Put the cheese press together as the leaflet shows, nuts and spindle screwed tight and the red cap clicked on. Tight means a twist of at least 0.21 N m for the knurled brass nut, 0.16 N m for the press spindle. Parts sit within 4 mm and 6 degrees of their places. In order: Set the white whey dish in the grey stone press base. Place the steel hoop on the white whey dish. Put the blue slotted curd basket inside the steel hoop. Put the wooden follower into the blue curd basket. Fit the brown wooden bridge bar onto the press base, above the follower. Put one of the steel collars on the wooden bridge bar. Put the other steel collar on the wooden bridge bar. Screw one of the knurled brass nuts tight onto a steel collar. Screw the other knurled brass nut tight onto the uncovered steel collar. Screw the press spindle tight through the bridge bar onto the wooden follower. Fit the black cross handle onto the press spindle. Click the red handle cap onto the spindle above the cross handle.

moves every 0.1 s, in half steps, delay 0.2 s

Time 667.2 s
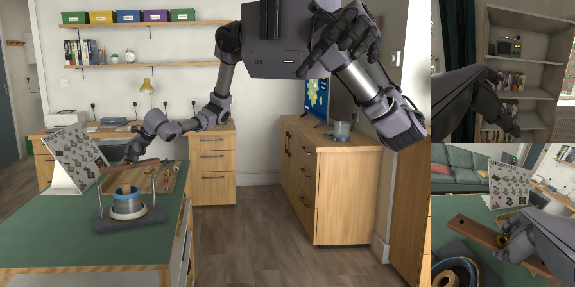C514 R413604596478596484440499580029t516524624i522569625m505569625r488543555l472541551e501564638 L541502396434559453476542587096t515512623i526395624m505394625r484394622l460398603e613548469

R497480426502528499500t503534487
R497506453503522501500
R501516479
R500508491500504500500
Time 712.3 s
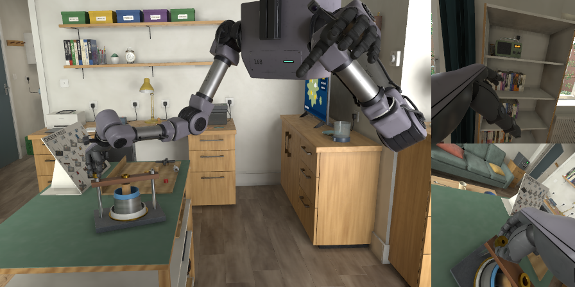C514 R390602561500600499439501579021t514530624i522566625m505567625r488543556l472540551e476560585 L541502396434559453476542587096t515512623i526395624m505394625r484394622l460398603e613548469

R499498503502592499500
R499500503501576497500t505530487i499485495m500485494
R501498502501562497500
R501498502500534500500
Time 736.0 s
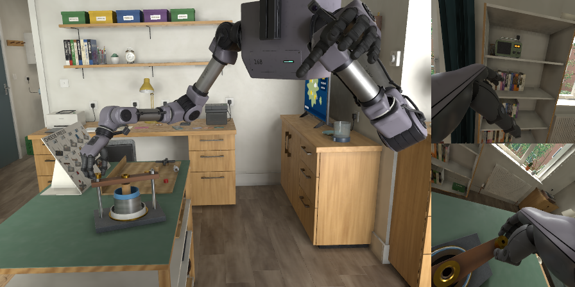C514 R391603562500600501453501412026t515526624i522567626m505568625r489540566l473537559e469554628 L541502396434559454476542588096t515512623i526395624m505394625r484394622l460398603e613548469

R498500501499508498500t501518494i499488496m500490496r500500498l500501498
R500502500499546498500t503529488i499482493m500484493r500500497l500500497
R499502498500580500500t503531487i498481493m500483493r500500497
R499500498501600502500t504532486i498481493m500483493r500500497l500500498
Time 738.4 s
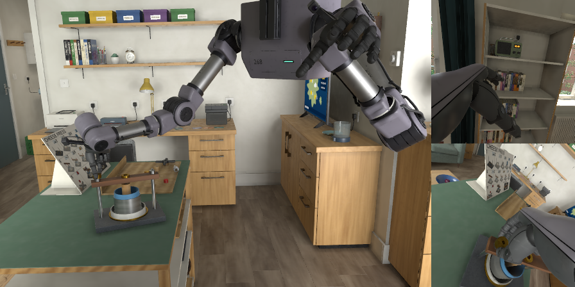C514 R390603561500600500484500599021t513529624i522564625m505567625r488543555l472540551e466550574 L541502396434559454476542588096t515512623i526395624m505394625r484394622l460398603e613548469

R504500500499526498500t502525491i499487496m500485494
hold
Rt498520492i499489496m500484493
Rt497519492i499490496
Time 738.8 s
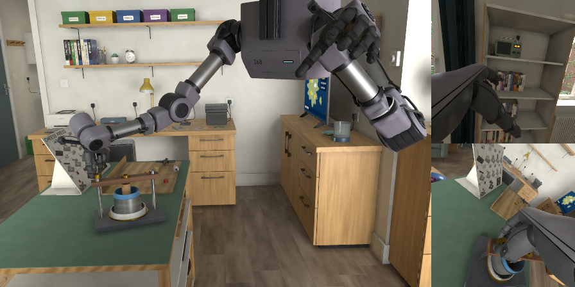C514 R389603562499600500499500600015t522534623i522561625m505567625r488543555l472540551e463546572 L541502396434559454476542588096t515512623i526395624m505394625r484394622l460398603e613548469

Rt498514495i499492497m500488495
Rt499505499i500498500m500496499
Rt501500500i500501500m500501500
hold
Rt500500499i500500499m500501500
Ri500499500m500501500
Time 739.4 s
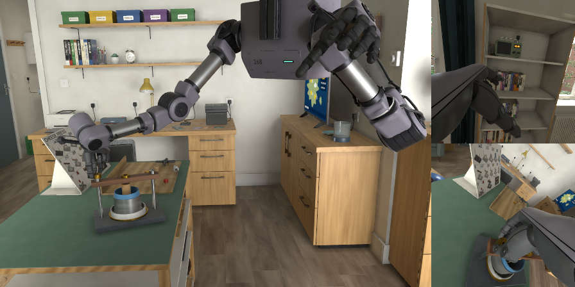C514 R389603562499600501501499600018t521532624i522563626m505568626r488543555l472540551e463545572 L541502396434559454476542588096t515512623i526395624m505394625r484394622l460398603e613548469

Rt498498500i500501500m500503500
Rt496493501i501506500m500506500r500499503l500499503
Rt493491501i501507499m500504500r500497506l501498505
Rt493492500i501506499m500501499r500498507l501498505
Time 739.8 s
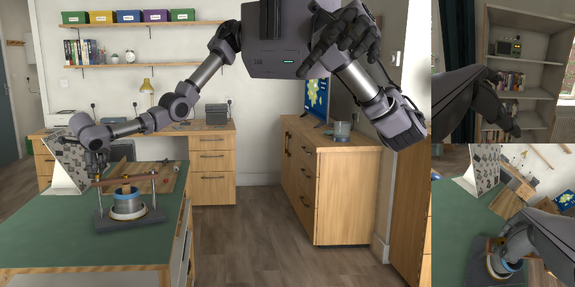C514 R390603562500600501501499600024t522529623i522567626m505571626r488543555l472540551e463546571 L541502396434559454476542588096t515512623i526395624m505394625r484394622l460398603e613548469

Rt496497500i500502500m500498500r500499506l500499505
Rt499500500r500500504l500500504
Rm500499500r500500503
Ri500499500
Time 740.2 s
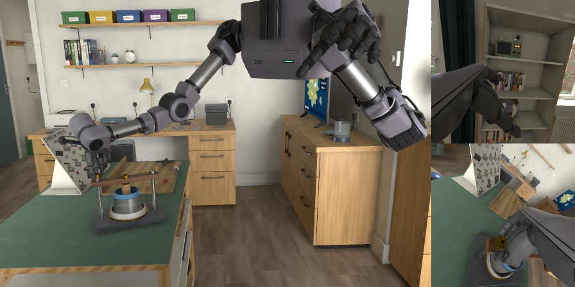C514 R390603561500600500501500600037t515521624i523573625m505573625r489540563l473537557e463546572 L541502396434559454476542588096t515512623i526395624m505394625r484394622l460398603e613548469

hold
R500496500
R500478500498500510500
R504460503498500519500
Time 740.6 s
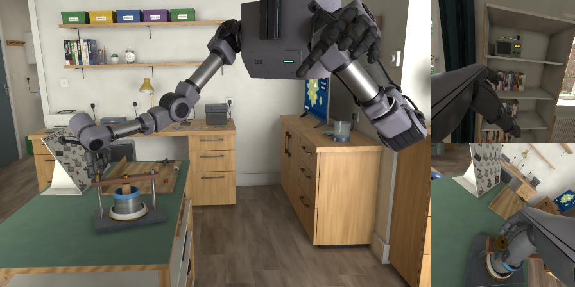C514 R390603562500600500501500600035t515522624i523572625m505572625r489540566l473538559e463546572 L541502396434559454476542588096t515512623i526395624m505394625r484394622l460398603e613548469

R511452519498500528500
R518456536498500532500
R524476557497500535500
R527496569497500535500
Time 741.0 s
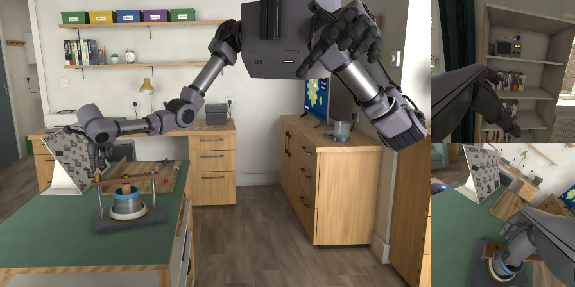C514 R391595564485599498500502600035t515522624i523572625m505572625r489540566l473538559e468552577 L541502396434559454476542588096t515512623i526395624m505394625r484394622l460398603e613548469

R529508577498500532500
R528514580498500528500
R529522582499500516500
R526530581
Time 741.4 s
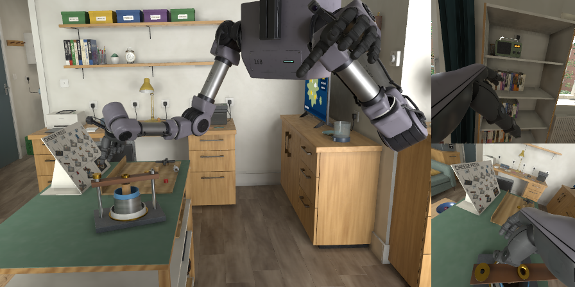C514 R395594578463593496500504600035t515522624i523572625m505572625r489540566l473538559e479563594 L541502396434559454476542588096t515512623i526395624m505394625r484394622l460398603e613547468

R518538560
R510542533500500500500
R505530511
R501512502
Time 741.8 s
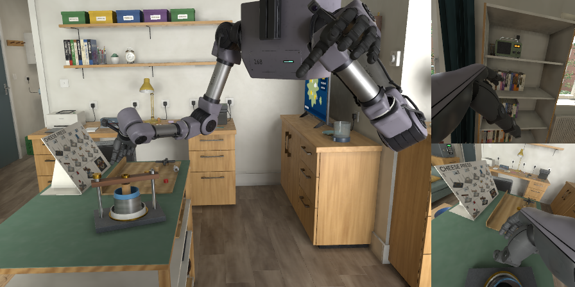C514 R400600592458591496499504600035t515522624i523572625m505572625r489540566l473538559e487566612 L541502396434559454476542588096t515512623i526395624m505394625r484394622l460398603e613547468

hold
R500500500
B499499501
B493496505
B483490512
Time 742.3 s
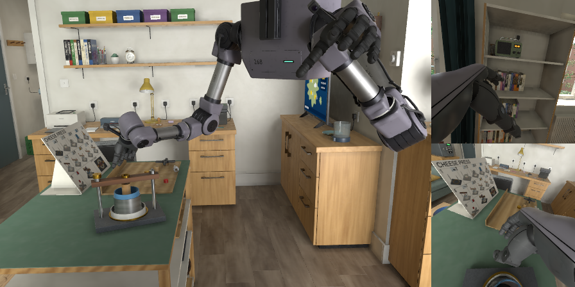C514 R400603593458591496499504600035t515522624i523572625m505572625r489540566l473538559e488567614 L541502396434559454476542588096t515512623i526395624m505394625r484394622l460398603e613548469

B471482521
B461475530
B452469536
B446465541
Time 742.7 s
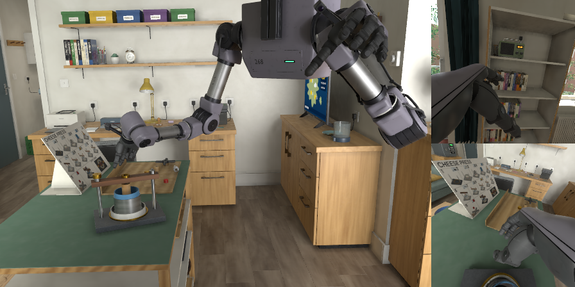C514 R401603594458591495496504600035t515522624i523572625m505572625r489540566l473538559e488567618 L548502402435559452474542587096t515512623i526395624m505394625r484394622l460398603e618548477

B445464542
B446465542
B449467539
B455472534
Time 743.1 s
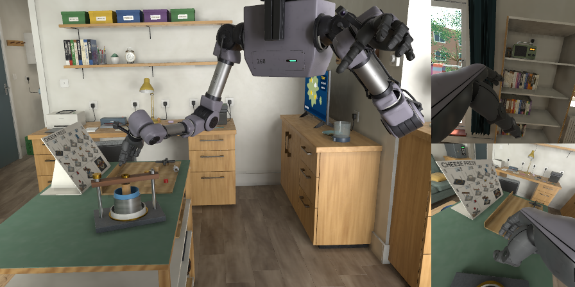C514 R404603601459591490485504599035t515522624i523572625m505572625r489540566l473538559e488567634 L571502426441559445464542583096t515512623i526395624m505394625r484394622l460398603e632547508

B464477528
B476485519
B487492510
hold
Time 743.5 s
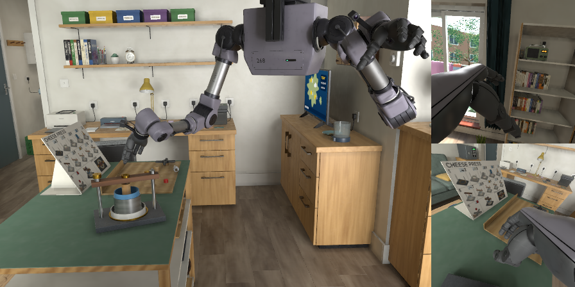C514 R406603607460591486476504597035t515522624i523572625m505572625r489540566l473538559e486567648 L590503450447559439456542579096t515512623i526395624m505394625r484394622l460398603e643547537

hold
hold
hold
hold
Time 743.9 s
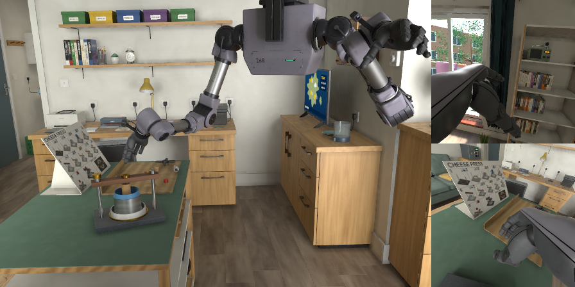C514 R406603608461591485474504596035t515522624i523572625m505572625r489540566l473538559e486567651 L593502454448559438455542579096t515512623i526395624m505394625r484394622l460398603e644548542

R502508526506494504500t500499500i500501500m500501500
R504518554514486506500t500497500i500502500m500503500
R506528584520478508500
R505532600522474509500
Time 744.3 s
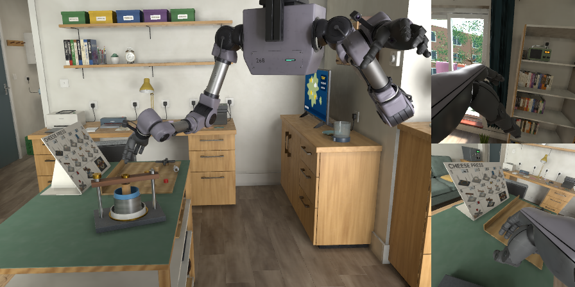C514 R406604611460591487471501596036t515521624i523572625m505572625r489540566l473538559e486567652 L593502453448559438455542579096t515512623i526395624m505394625r484394622l460398603e644548542

R506534608519472506500
R507534610517470503500
R505534611513470500500
R504536612512470497500
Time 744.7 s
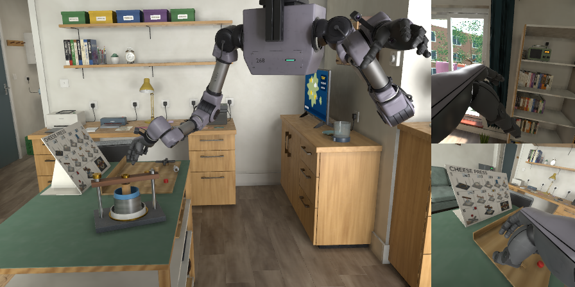C514 R407610631457590492455486588040t515519624i523574625m505575625r489540566l473538559e490564673 L593502454448559438455542579096t515512623i526395624m505394625r484394622l460398603e644547542

R504534612511468495500
R505532609510468493500
R505534611511468490500
R503534610510468488500
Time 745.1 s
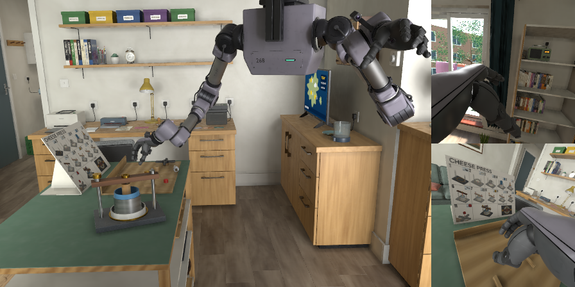C514 R408618654461592491436480574040t515519624i523574625m505575625r489540566l473538559e489552697 L593502454448559438455542579096t515512623i526395624m505394625r484394622l460398603e644547542

R503534610512466488500
R503534610511466486500
R502534604511470481500
R499536603512470479500
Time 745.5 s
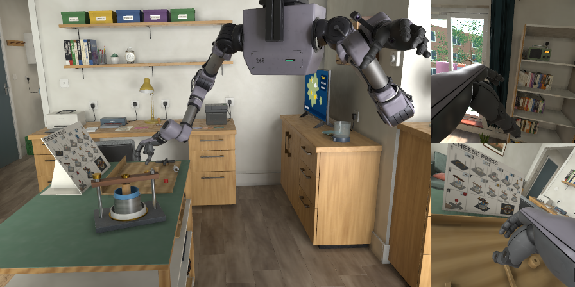C514 R409626679472595490417481553040t515519624i523574625m505575625r489540566l473538559e484531715 L593502454448559438455542579096t515512623i526395624m505394625r484394622l460398603e644547542

R499534594513470476500
R500536582515472475500
R496540555515478475500
R494544529512482479500
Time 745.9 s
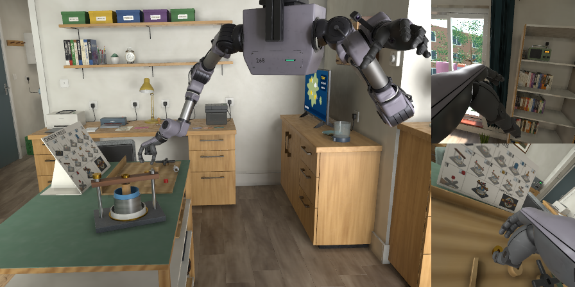C514 R410633698489599495406492533040t515519624i523574625m505575625r489540566l473538559e481524718 L593502454448559438455542579096t515512623i526395624m505394625r484394622l460398603e644548542

R497528508506488486500
R499510503
R500500500502500499500
R499500498
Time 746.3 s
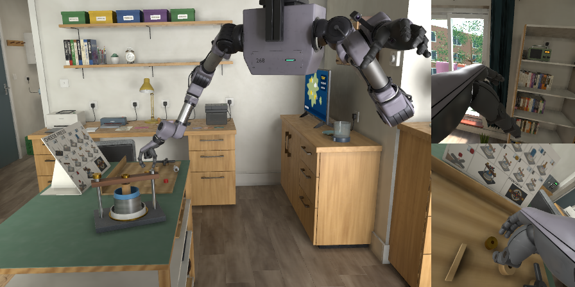C514 R409639702500600500403501524040t515519624i523574625m505575625r489540566l473538559e482529715 L593502454448559438455542579096t515512623i526395624m505394625r484394622l460398603e644548542

hold
R500502500
R498514492
R497526484t500502500i500499500m500498500
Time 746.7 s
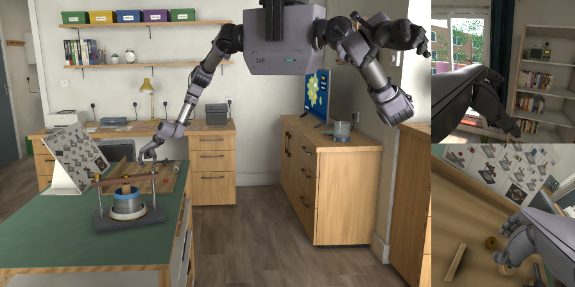C514 R409639702500600500403500525040t515519624i523574625m505575625r489540566l473538559e482529715 L593502454448559438455542579096t515512623i526395624m505394625r484394622l460398603e644548542

R497532481t500505500i500495500m500495500
R497528486t500509500i499492500m500492500
R498518492t500510500i499490500m500490500
Rt500502500i500500499m500498500
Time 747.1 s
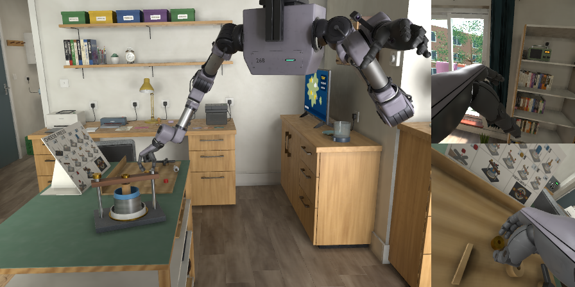C514 R409645699500600500403500525030t515524624i522569625m505570625r489540566l473538559e484537711 L593502454448559438455542579096t515512623i526395624m505394625r484394622l460398603e644548542

Rt501506498i500498499m500498498r500500499l500500499
Rt502520493i499492497m500493496r500500497l500500498
R500502500t503530488i499485496m500486494l500500497
Ri499485495r500500497
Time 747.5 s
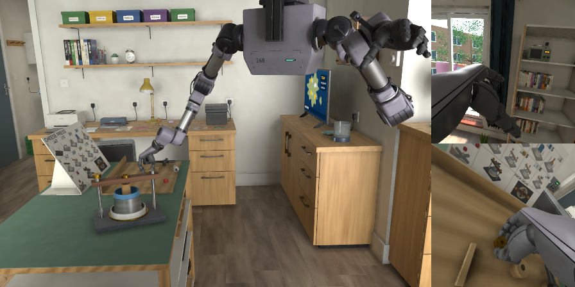C514 R409646699500600500403500525023t515528624i522567625m505567625r489540565l473538559e484538710 L593502454448559438455542579096t515512623i526395624m505394625r484394622l460398603e644548542

Rt503529489i499482495m500483494r500500497l500500498
Rl500500498
Rt504529488r500500497l500500498
Rt504530487i499484494m500485493l500501498
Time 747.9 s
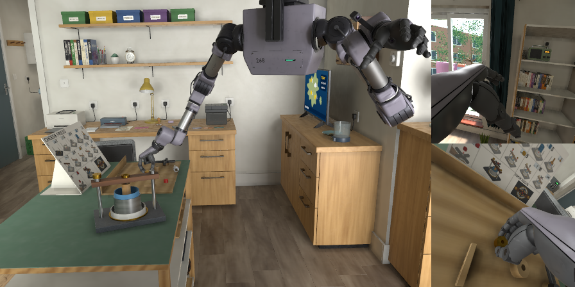C514 R408646699500600500403500525021t515529623i522565625m505565625r489540561l473538555e484538710 L593502454448559438455542579096t515512623i526395624m505394625r484394622l460398603e644548542

R503490496502498504500r500501497l500501498
R504470489504494509500
R507456470509486513500r500501498l500501498
R512454443512480521500
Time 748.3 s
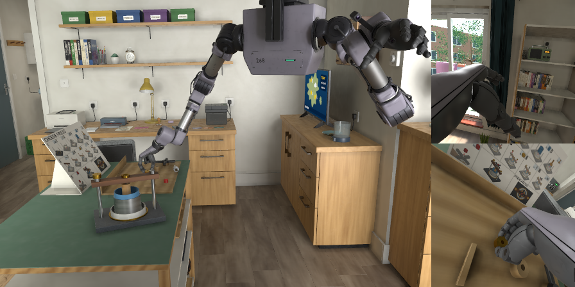C514 R409645698498600501403498524020t515529623i522565625m505565625r488541558l473539553e484537710 L593502454448559438455542579096t515512623i526395624m505394625r484394622l460398603e644548542

R519458421512476525500
R521460412511472526500t504530488r500501499l500501499
R521460407509470522500
R521460403508468521500
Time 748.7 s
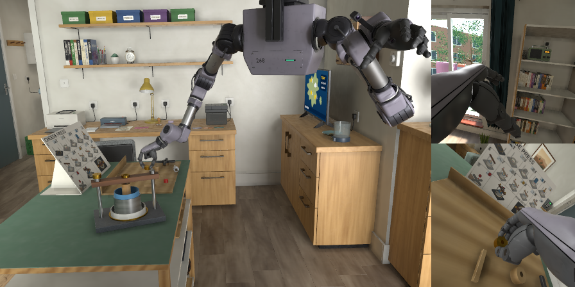C514 R411635687483598508402482509020t515529623i522565625m505565625r488542556l472540551e485532715 L593502454448559438455542579096t515512623i526395624m505394625r484394622l460398603e644548542

R522460400504468518500
R522458400503468514500
R521458398501468511500
R520458399501468506500
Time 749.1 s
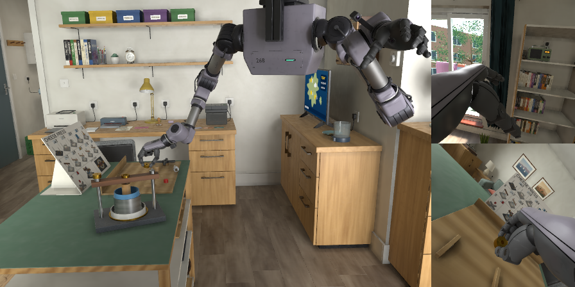C514 R415627667468594507406469486020t515529623i522565625m505565625r488543556l472540550e489534715 L593502454448559438455542579096t515512623i526395624m505394625r484394622l460398603e644548542

R520458399500466504500
R520458399499466503500
R518458400499468498500
R520456396498468496500
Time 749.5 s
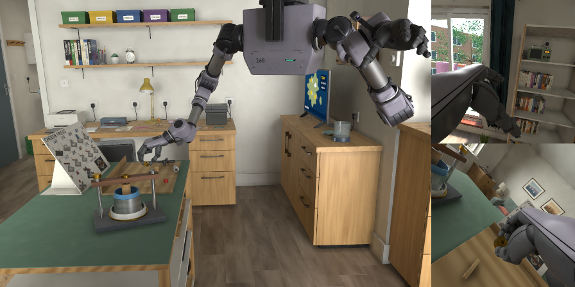C514 R419618646462592500413464465020t515529623i522565625m505565625r488543556l472540550e489535714 L593502454448559438455542578096t515512623i526395624m505394625r484394622l460398603e644548542

R518458400500468496500
R519458397502466495500
R518458395502466490500
R517458398505468487500
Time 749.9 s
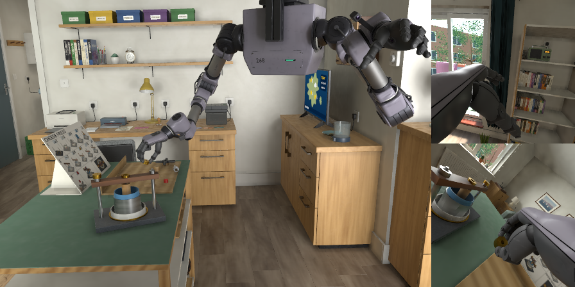C514 R424608622466594491424467444020t515529623i522565625m505565625r488543556l472540550e488540710 L593502454448559438455542578096t515512623i526395624m505394625r484394622l460398603e644548542

R515458399507470483500
R514460397511468481500
R513466404512470479500
R513470409515472477500
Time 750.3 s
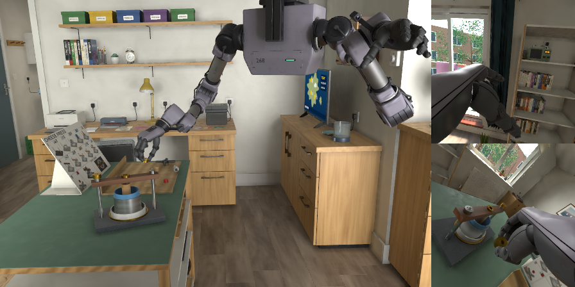C514 R427601604477597489434476429020t515529623i522565625m505565625r488543556l472540550e488547702 L593502454448559438455542578096t515512623i526395624m505394625r484394622l460398603e644548542

R512482420517474476500
R510502439516476479500
R507514463512484483500
R503510483506492490500
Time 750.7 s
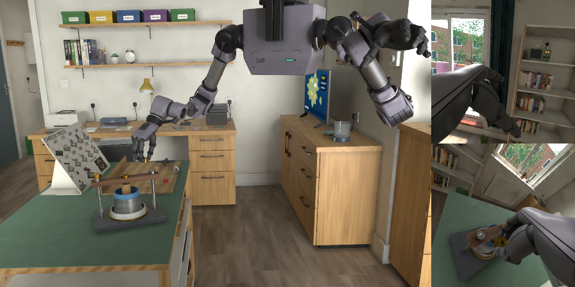C514 R431597585496600498448496415020t515529623i522565625m505565625r488543556l472540550e482559680 L593502454448559438454542578096t515512623i526395624m505394625r484394622l460398603e644548542

hold
hold
R513502494
R527506487
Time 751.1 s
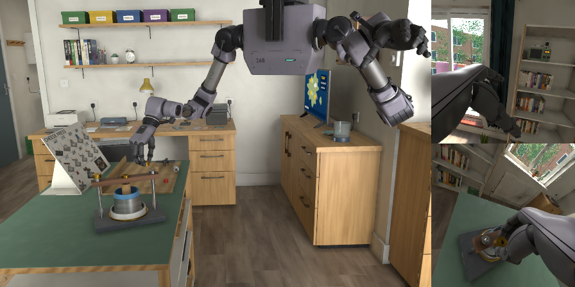C514 R432598583500600501451501413020t515529623i522565625m505565625r488543556l472540550e482560676 L593502454448559438455542579096t515512623i526395624m505394625r484394622l460398603e644548542

R533510481
R526510485t505530487i499483494m500486494
R515508490
R505508497
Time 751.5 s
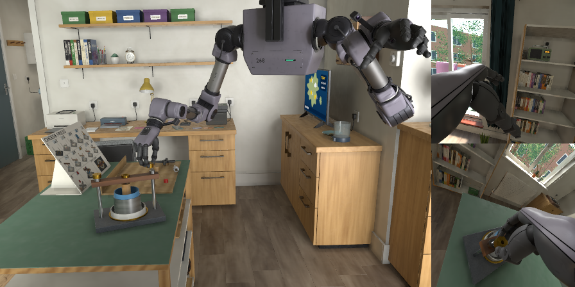C514 R437600580500600500451500413020t515529623i522565625m505565625r488543556l472540550e489565671 L593502454448559438455542578096t515512623i526395624m505394625r484394622l460398603e644548542

R502508499
R500508500498500501500
hold
hold
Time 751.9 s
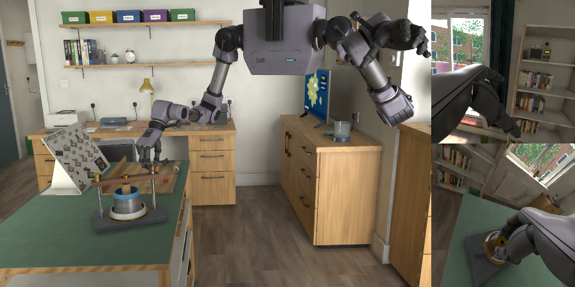C514 R438601580500600500451500413020t516529623i522565625m505565625r488543556l472540550e491566670 L593502454448559438455542579096t515512623i526395624m505394625r484394622l460398603e644548542

R500502500502544499500
R499502498502588499500
R499502498500612500500
R497500499501610502500
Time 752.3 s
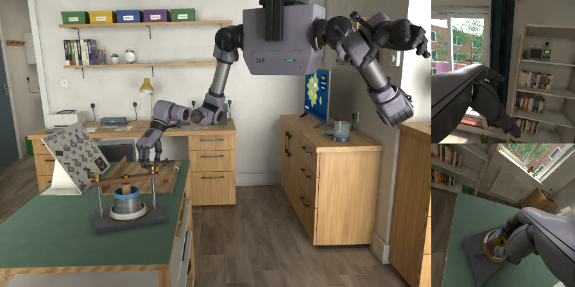C514 R438602580500600500435500424020t516529623i522565625m505565624r488543556l472540550e494567668 L593502454448559438455542579096t515512623i526395624m505394625r484394622l460398603e644548542

R499500498501614502500
R497498499503614501500
R497498499503612501500
R497498499503614501500
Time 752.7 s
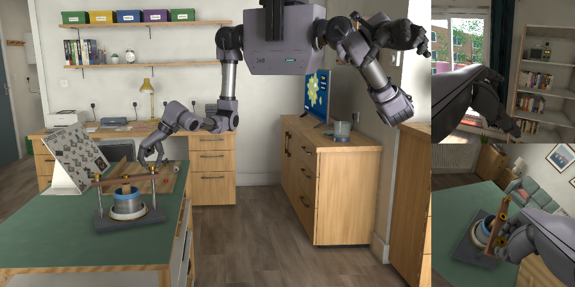C514 R438602580501600499400501500020t516529623i522565625m505565624r488543556l472540550e512572642 L593502454448559438455542578096t515512623i526395624m505394625r484394622l460398603e644548542

R498496501501612502500
R496496502501606502500
R496494502503568501500
hold
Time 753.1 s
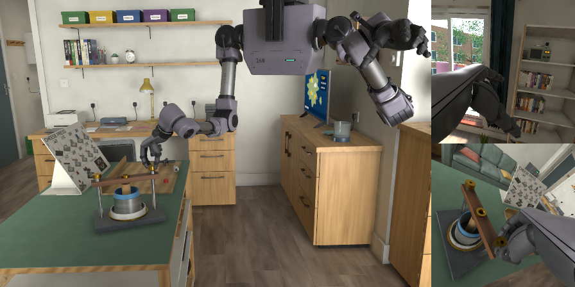C514 R438601579500600499422501563021t516529623i522565625m505565624r488543556l472540550e509569628 L593502454448559438455542578096t515512623i526395624m505394625r484394622l460398603e644548542

R498496501502506499500
hold
hold
R498500501500498500500t502523492i499487496m500490497
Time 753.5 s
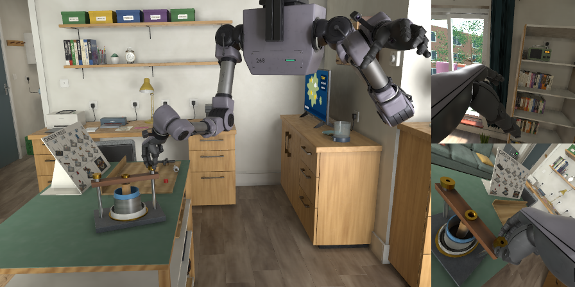C514 R437601579500600500438500578021t515529623i522565625m505565625r488543556l472540550e504567622 L593502454448559438455542579096t515512623i526395624m505394625r484394622l460398603e644548542

R500502500500496500500t501508498i500496499m500497499
R500502500500494500500t500499500i500501500m500500499
R500502500500488500500m500501500
R502502499500452500500i500501500m500501500
R504502498500412500500t500500499i500501500m500501500
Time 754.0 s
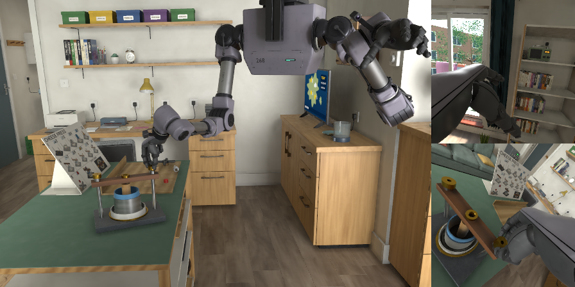C514 R437602580500600501435500576024t515527624i522566625m505566624r488543556l472540550e505567622 L593502454448559438455542579096t515512623i526395624m505394625r484394622l460398603e644548542

R505504502500390500500t500498500i500503500m500502500
R504502503498384501500t500496500i500504500m500504500
R502500504498384501500t500497500
R502498504498384501500t500497500i500501500r500499503l500499502
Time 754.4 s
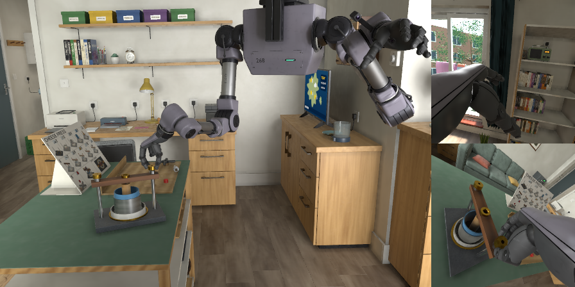C514 R438602579500600501407500536027t515526623i522568625m505568625r488543556l472540550e511570633 L593502454448559438455542579096t515512623i526395624m505394625r484394622l460398603e644548542

R501498502499382498500t500499501r500498506l500499504
R501498502499384498500r500497506l500499505
R499498503497384499500r500499506l500499505
R500500504497386499500r500500504l500499504
